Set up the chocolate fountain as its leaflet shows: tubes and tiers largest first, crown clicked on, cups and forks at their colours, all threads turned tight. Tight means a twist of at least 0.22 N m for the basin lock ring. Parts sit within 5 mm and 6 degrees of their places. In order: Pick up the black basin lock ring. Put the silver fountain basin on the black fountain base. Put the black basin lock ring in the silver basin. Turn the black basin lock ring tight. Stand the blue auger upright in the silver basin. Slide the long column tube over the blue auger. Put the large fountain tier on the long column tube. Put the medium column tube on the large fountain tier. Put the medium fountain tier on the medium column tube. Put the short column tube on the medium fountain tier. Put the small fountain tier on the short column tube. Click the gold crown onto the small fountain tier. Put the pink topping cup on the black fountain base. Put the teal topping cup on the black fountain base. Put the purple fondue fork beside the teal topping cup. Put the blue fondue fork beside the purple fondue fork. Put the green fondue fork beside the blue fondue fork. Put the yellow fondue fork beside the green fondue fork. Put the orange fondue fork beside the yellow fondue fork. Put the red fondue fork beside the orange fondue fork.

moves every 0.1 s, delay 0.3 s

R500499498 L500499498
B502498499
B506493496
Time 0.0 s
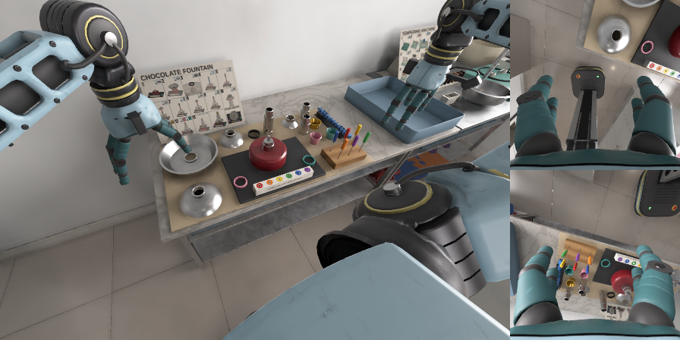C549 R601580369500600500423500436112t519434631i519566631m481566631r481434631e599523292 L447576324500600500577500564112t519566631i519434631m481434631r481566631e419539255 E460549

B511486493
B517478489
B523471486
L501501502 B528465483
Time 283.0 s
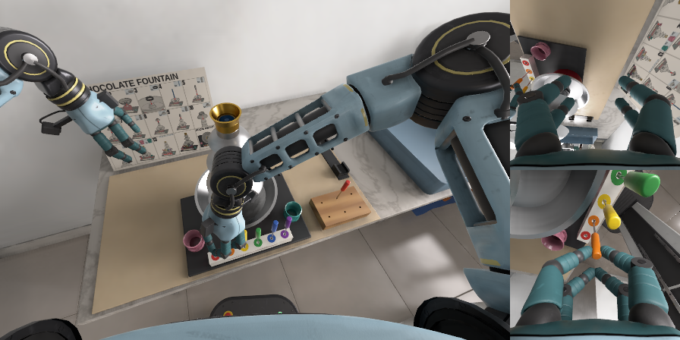C554 R480621284481595475572496431007t518490630i519514630m481505631r481494631e557532304 L425590336523597512454500589065t518540631i519459631m481460631r481540631e378553263 E497554

R501500499t500502499i500496498m500496498r500504498
Rt500499500i500501500m500501500r500499500
R501498499t500497500i500504500m500503500r500497500
R502489499t500495500i500505500m500506500r500494500e502493498
R505479499t500488500i500512500m500514500r500486500
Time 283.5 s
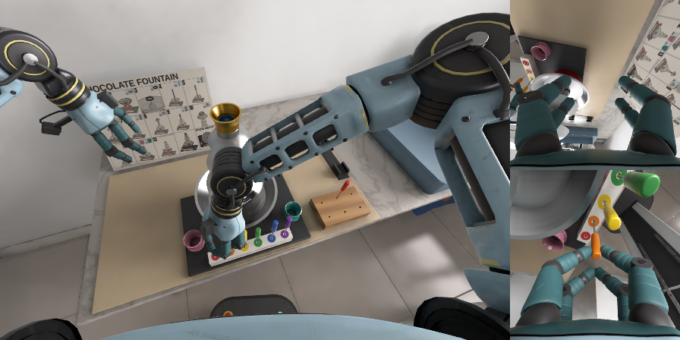C554 R480621284481595475572496431009t518489630i519515630m481506631r481493631e557532304 L425590336523597512454500589065t518540631i519459631m481460631r481540631e378553263 E497554

R517473501500501500500t500491500i500508500m500513500
R531473503500502500500t500495501i500502501m500510500
R548477506500503500500
R560482508500504500500
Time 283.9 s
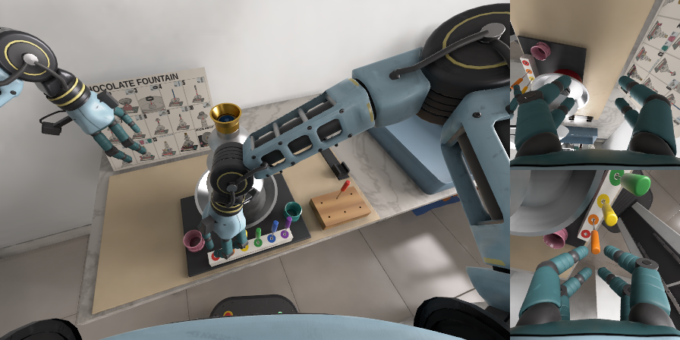C554 R481616284481595475572497431028t518479630i519524631m481517631r481482631e560529303 L425590336523597512454500589065t518540631i519459631m481460631r481540631e379553263 E497554

R568485510500504500500i500499500
R570487511500504500500
R570487514500504500500
R569488518500504500500e566507458
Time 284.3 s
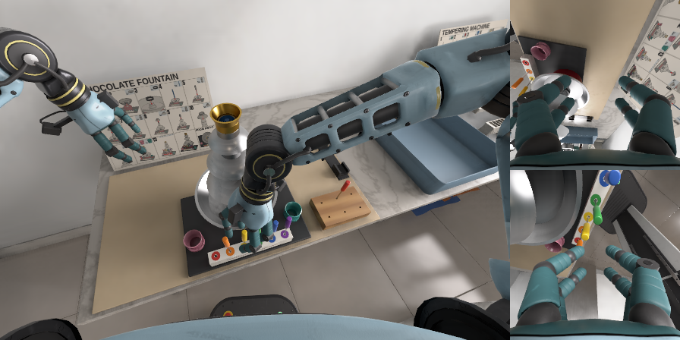C554 R499609287479595477569497427028t518478631i519522631m481522631r481478631e580525298 L425590336523597512454500589065t518540631i519459631m481460631r481540631e378553263 E497554

R567487524500504499500
R564487529500505499500e551519458
R561487535500505499500e541525464
R558488540500505499500
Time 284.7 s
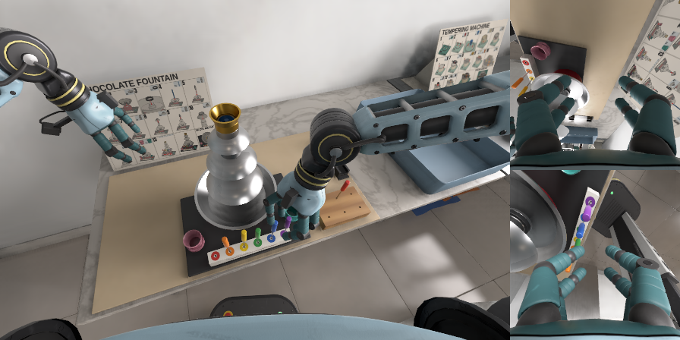C554 R521605293476595478565499424027t518478631i519522631m481522631r481478631e603527284 L425590336523597512454500589065t518540631i519459631m481460631r481540631e378553263 E497554

R556490545500504499500
R554493548500504499500
R553502548500504499500
R552511545501505500500e505514497
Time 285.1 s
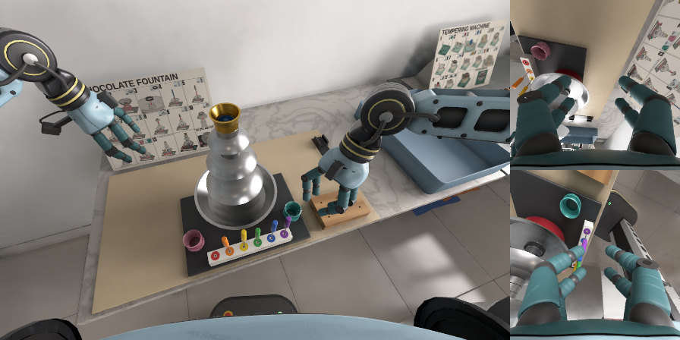C554 R540601306475595480560499420027t518478631i519522631m481522631r481478631e615534273 L425590336523597512454500589065t518540631i519459631m481460631r481540631e378553263 E497554

R547523538501505500500e502515502
R540530530501505499500
R530533521501504499500
R521530513501503499500
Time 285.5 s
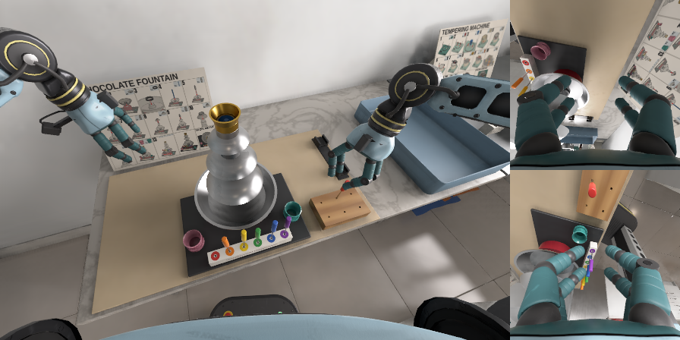C554 R557603321473594481556499417027t518478631i519522631m481522631r481478631e617539271 L425590336523597512454500589065t518540631i519459631m481460631r481540631e378553263 E497554

R512520507
R506510503
hold
R501501499501501500500
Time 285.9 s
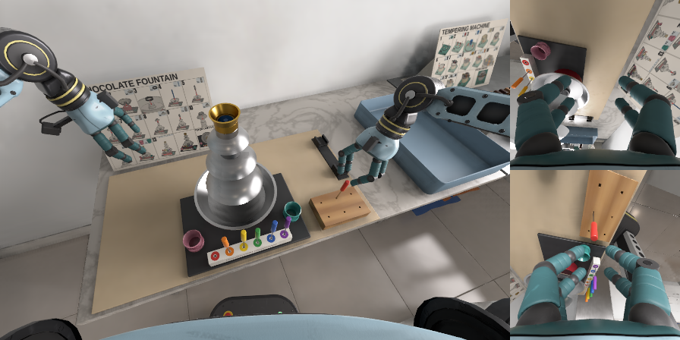C554 R565613327472594482553499415027t518478631i519522631m481522631r481478631e617542272 L425590336523597512454500589065t518540631i519459631m481460631r481540631e378553263 E497554

hold
hold
hold
R497508497
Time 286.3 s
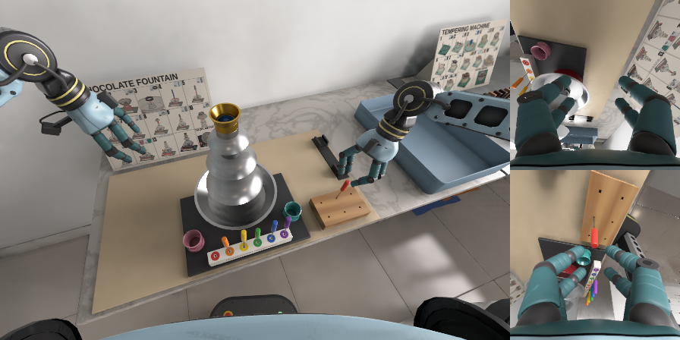C554 R565614327472595483552500415027t518478631i519522631m481522631r481478631e617542272 L425590336523597512454500589065t518540631i519459631m481460631r481540631e378553263 E497554

R494516495
R492523494
R492524494e497511507
R494517495e498510505
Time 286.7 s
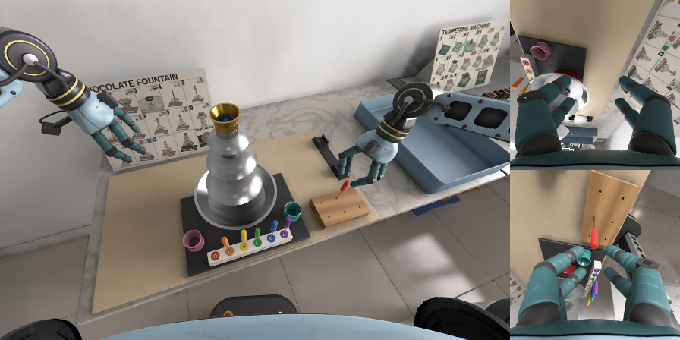C554 R565616327472595483552500415027t518478631i519522631m481522631r481478631e617543272 L425590336523597512454500589065t518540631i519459631m481460631r481540631e378553263 E497554

R497509497
hold
hold
hold
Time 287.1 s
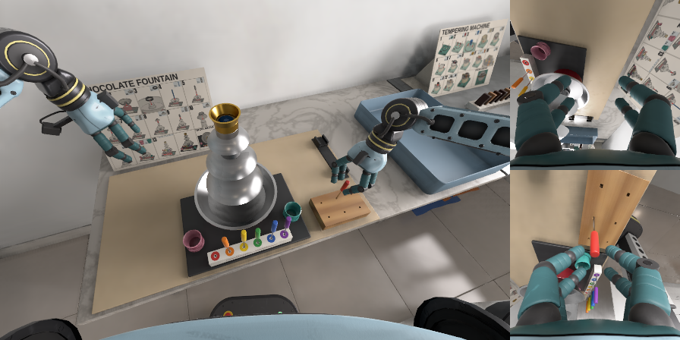C554 R562623326473595483552500415027t518478631i519522631m481522631r481478631e616546273 L425590336523597512454500589065t518540631i519459631m481460631r481540631e378553262 E497554

Rt500506500i500495500m500495500r500505500
hold
Rt500506500i500495500m500495500r500505500
Rt500506500i500495500m500495500r500505500
Rt500506500i500495500m500495500r500505500
